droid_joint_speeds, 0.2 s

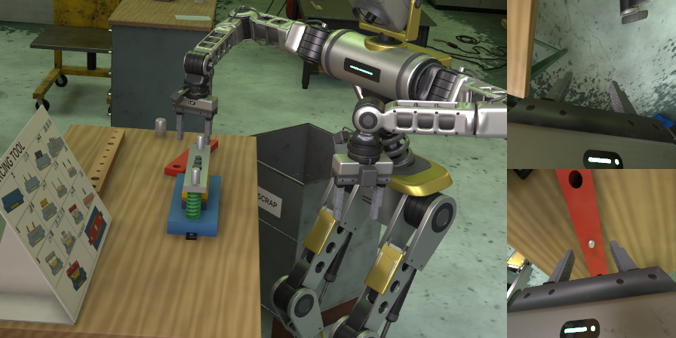R joints 111 92 -123 123 -98 80 -1, 312 -389 64, 0 0 -100, 54 -84 0, 66. L joints 111 66 -111 118 -84 84 -66, 380 280 142, 0 0 -100, -90 44 0, 68. Torso joints 381. Base. Camera 1493 1271 833, -60 -71 -38, -78 62 7

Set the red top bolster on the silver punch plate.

[-0.02, 0.00, -0.01, 0.00, -0.01, -0.03, 0.01, 0.40, 0.00, 0.00, 0.00, 0.00, 0.00, 0.00, 0.00, 0.38, 0.000, 0.000, 0.000, 0.00]
